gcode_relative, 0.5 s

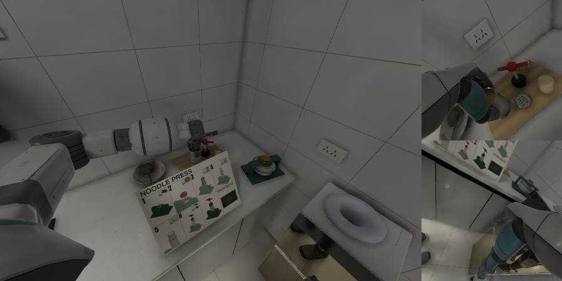R 244 -299 26, 0 -1 -100, 82 58 -1, 119, tips 21 -14 152, 30 130 154, 6 130 154. L 707 325 151, 0 0 -100, -74 -67 0, 47, tips 21 -24 153, 30 -91 155, 6 -92 154. Base. Head 18 38. Camera 108 28 755, 74 25 -62, 31 -95 0

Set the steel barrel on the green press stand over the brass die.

T2 G91 G1 X57.7 Y-90.8 Z34.9 A-0.1 B0.1 C7.7 S32.3
